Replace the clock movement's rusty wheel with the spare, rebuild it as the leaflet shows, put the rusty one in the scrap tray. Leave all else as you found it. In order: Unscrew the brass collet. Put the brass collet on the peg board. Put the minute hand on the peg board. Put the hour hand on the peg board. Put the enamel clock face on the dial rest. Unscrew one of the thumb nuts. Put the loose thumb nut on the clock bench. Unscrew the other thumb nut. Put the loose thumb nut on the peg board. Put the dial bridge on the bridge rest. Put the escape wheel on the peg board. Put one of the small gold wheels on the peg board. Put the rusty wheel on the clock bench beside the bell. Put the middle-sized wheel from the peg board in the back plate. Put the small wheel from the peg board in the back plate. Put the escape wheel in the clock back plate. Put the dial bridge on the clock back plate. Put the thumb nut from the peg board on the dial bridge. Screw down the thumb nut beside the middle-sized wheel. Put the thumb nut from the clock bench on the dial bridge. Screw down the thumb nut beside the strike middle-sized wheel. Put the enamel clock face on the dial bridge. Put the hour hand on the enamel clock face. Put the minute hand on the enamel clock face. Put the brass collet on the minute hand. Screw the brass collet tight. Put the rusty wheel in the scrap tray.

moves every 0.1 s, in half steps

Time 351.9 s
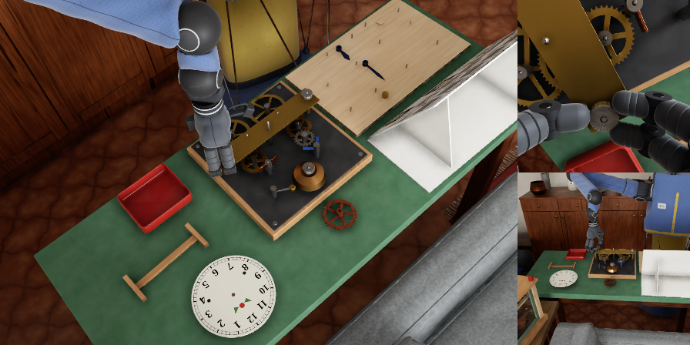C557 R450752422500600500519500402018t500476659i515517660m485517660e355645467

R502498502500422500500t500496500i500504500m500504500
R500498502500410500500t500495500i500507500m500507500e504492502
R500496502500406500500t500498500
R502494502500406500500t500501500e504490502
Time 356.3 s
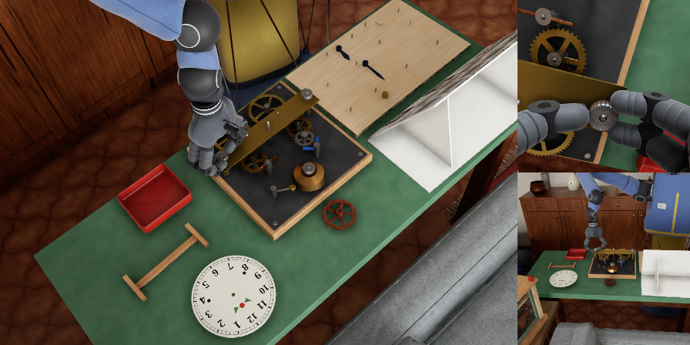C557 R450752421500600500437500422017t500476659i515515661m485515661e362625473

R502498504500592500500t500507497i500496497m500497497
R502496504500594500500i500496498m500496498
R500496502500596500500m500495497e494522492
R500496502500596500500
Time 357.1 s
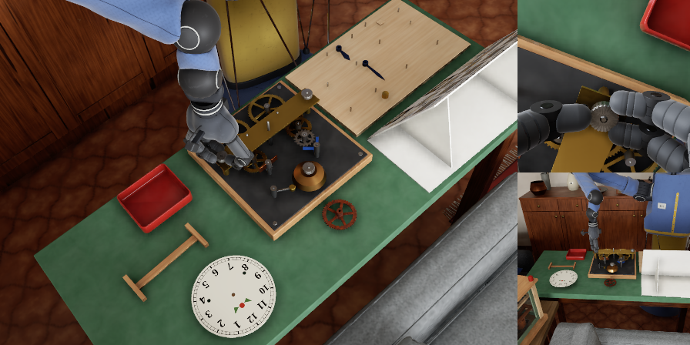C557 R450752421500600500421500561014t500478658i515514660m485515660e358632470

R502496504500596500500e496518494
R502496502500596500500
R502496502500594500500e496518494
R502496502500594500500
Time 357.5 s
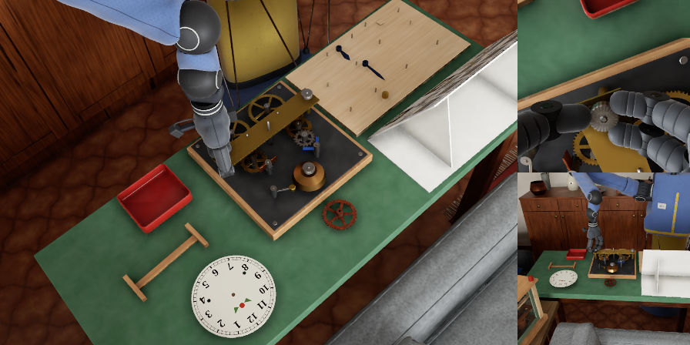C557 R450752422500600500482500598014t500478658i515514660m485515660e357636469

R502496502500596500500e496516494
R502496502500596500500
R502496502500596502500
R502496502500596500500e500516494
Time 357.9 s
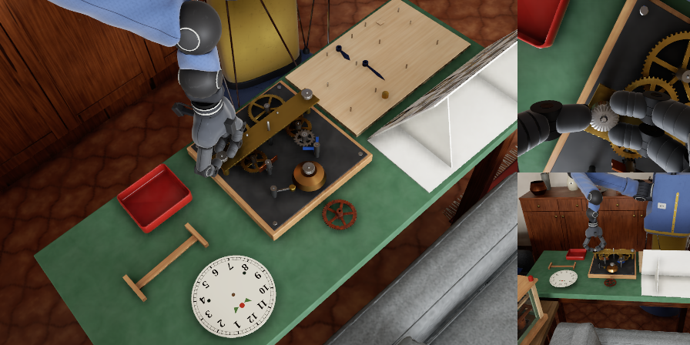C557 R450752422500600500545500589014t500478658i515514660m485515660e356639468

R502496502500594500500
R502496502500594500500e496514496
R502496502500596500500
R502496502500596500500e498514496
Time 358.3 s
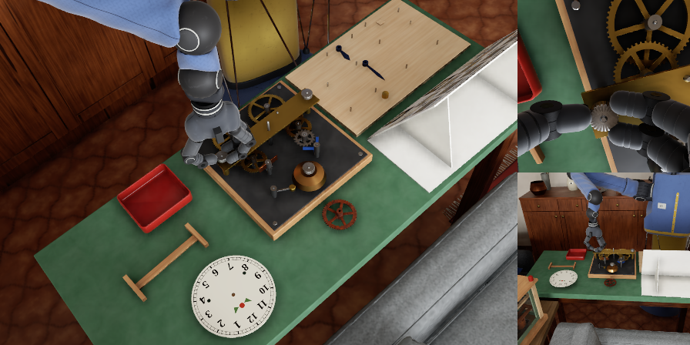C557 R450752422500600500596500527014t500478658i515514660m485515660e355642468

R502496502500594500500
R502496502500594500500
R502496502500596500500e500514494
R502496502500596500500
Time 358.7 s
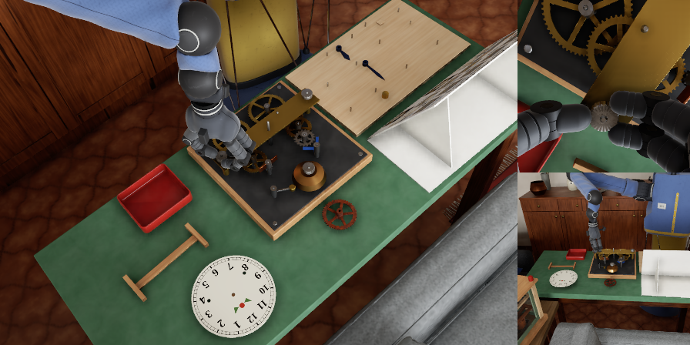C557 R450752422500600500590500456014t500478658i515514660m485515660e355644467

R502496502500594500500e498512496
R502496502500594500500
R502496502500596502500e498512496
R502496502500596500500
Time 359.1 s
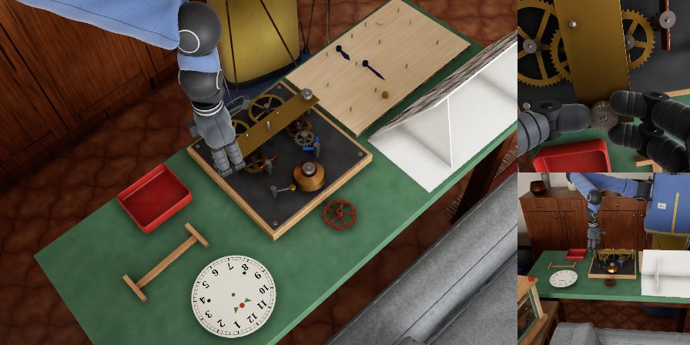C557 R450753422500600500545500411014t500478658i515514660m485515660e354646466

R502496502500584500500e496512498
R500496502500546500500
hold
hold
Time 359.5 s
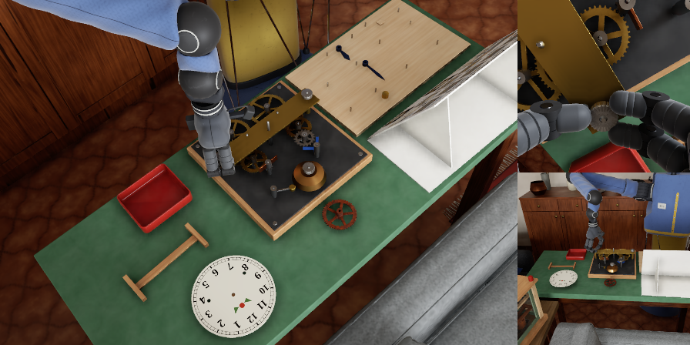C557 R450752421500600500508500400014t500478658i515514660m485515660e354648466

Rm500496498e500494502
R502496502500496500500t500502499i500499499m500498499
R502494502500492500500t500499500i500501500m500501500e508484502
R500496502500484500500t500498500i500502500m500502500e508480504
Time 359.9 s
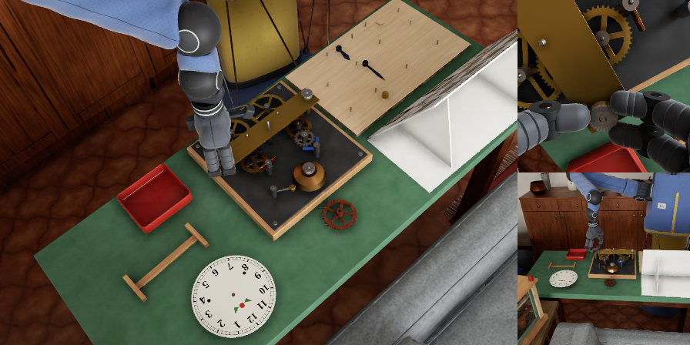C557 R450752421500600500513500401016t500476659i515515660m485516660e355645467

R500496504500454500500t500497500i500503500m500503500
R500496502500420500500t500496500i500504500m500504500e502492502
R502496502500406500500t500496500i500508500m500508500
R502496504500404500500t500499500e504490502
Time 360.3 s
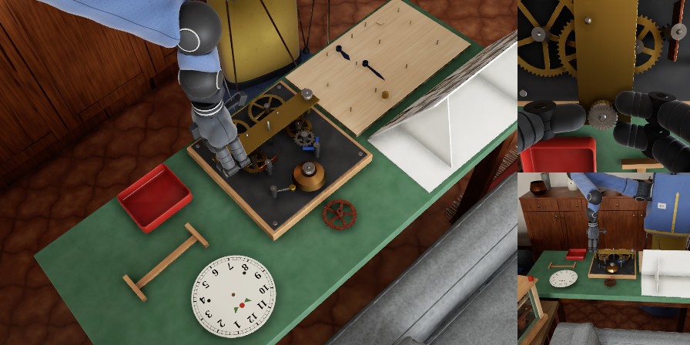C557 R450752421500600500566500425026t500472659i515521660m485521660e356642467

R500498504500404500500t500501500m500504500
R502496502500406500500t500502500e504490502
R502496502500406500500
R500496502500404500500e502488504
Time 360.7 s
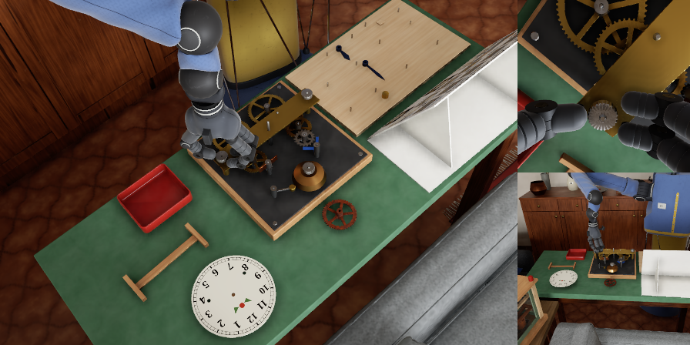C557 R450752421500600500598500480028t500474658i515524660m485524660e357639468

R500498502500406500500
R502496502500410500500e498508498
R502496502500412500500
R500498502500410500500e500498500
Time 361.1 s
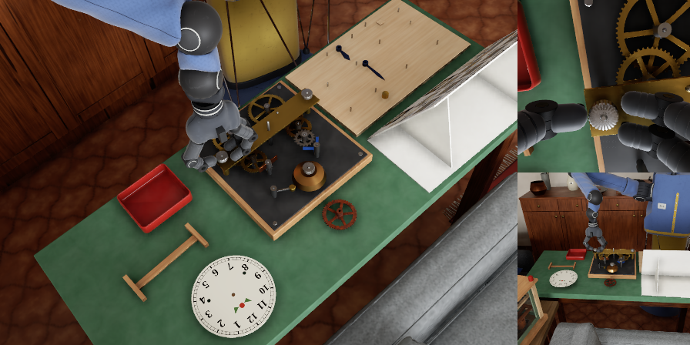C557 R450752421500600500583500556027t500474659i515524660m485524660e357638468

R500496502500406500500
R502496504500404500500e506488502
R502498504500404500500
R500496502500404500500e506490502
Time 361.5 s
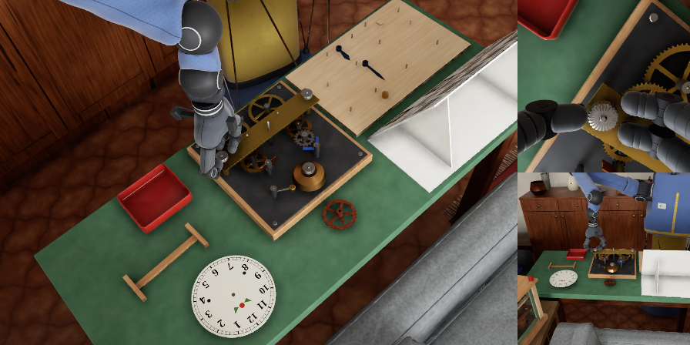C557 R450752422500600501524500597027t500474659i515524660m485524660e358635469

R500496502500406500500
R502496502500406498500e504488504
R502498502500404498500
R500496502498404500500e504488504
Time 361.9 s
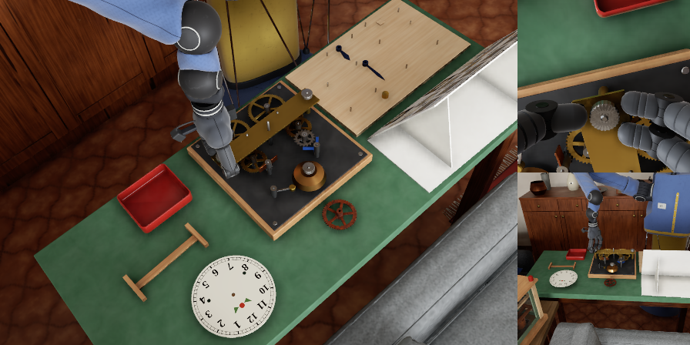C557 R450752421500600501460500592027t500474659i515524660m485524660e359632470

R500496504498406500500
R502496504500406500500e508486504
R502498502500404500500
R502496502500404500500e510486502
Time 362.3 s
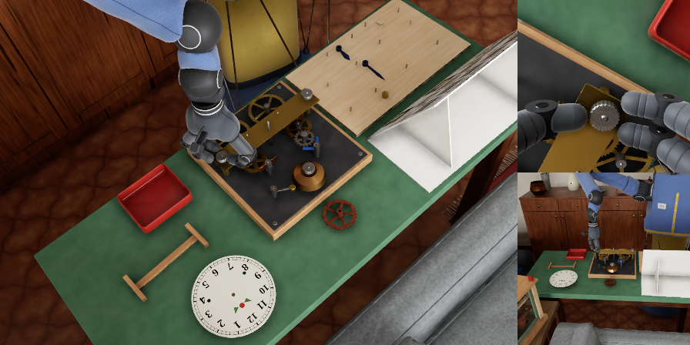C557 R450752422500600500406500533027t500474659i515524660m485524660e361628471

R500496502500406500500
R500496502500406500500e508486504
R500498504500404500500
R502494502500404500500e508484504
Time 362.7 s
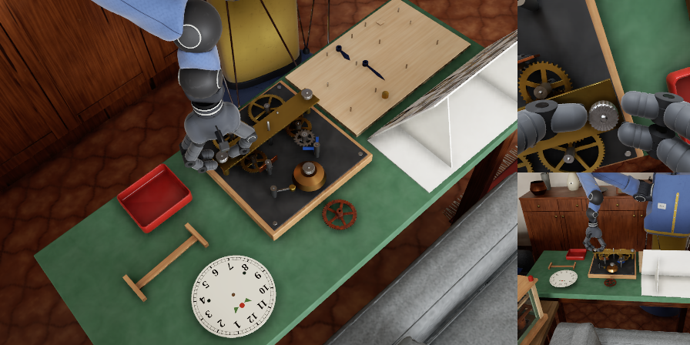C557 R450752422500600500408500461027t500474659i515524660m485524660e363624473

R500496502500406500500
R502496502500408500500e510484504
R500498502500412500500
R502496502500444500500
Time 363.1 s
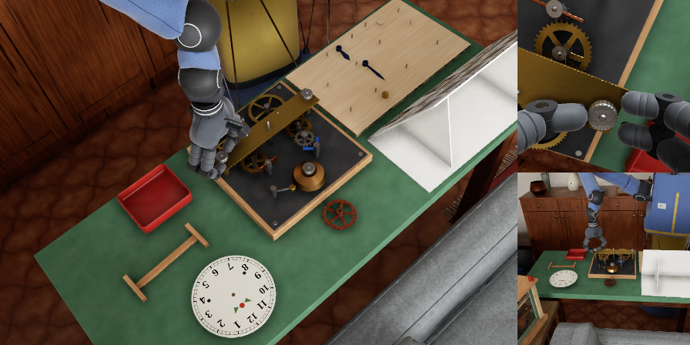C557 R450752421500600500447500415027t500474659i515524660m485524660e365620474

R502496504500480500500
hold
hold
R500498502500504500500t500504500i500497500m500497500e492514494
